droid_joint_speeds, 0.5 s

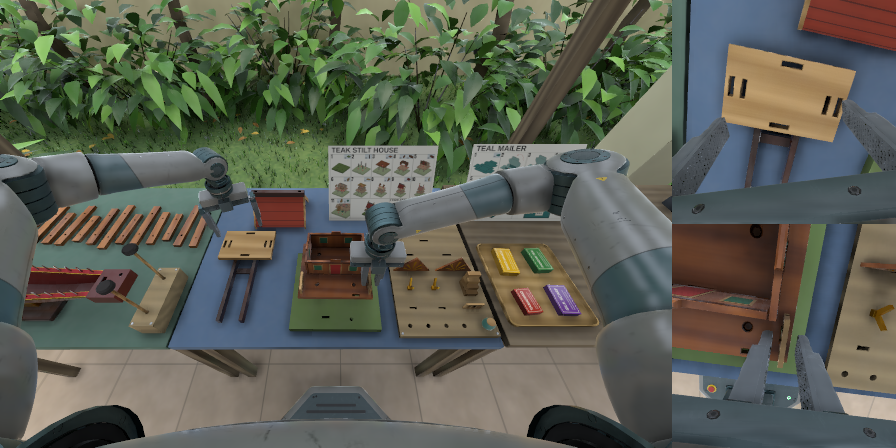R joints 81 29 -110 120 -111 73 -84, 459 -98 904, 1 0 -100, -1 -100 0, 26. L joints 84 43 -109 83 88 -67 61, 660 331 901, 0 0 -100, 34 -94 0, 128. Torso joints 829. Base. Head 0 50. Camera 134 1 1550, 64 0 -77, 0 -100 0

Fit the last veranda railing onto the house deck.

[0.05, 0.32, 0.06, 0.19, 0.03, 0.07, 0.37, 0.79, 0.00, 0.00, 0.00, 0.00, 0.00, 0.00, 0.00, 0.00, 0.000, 0.000, 0.000, 0.000, 0.00, 0.00]
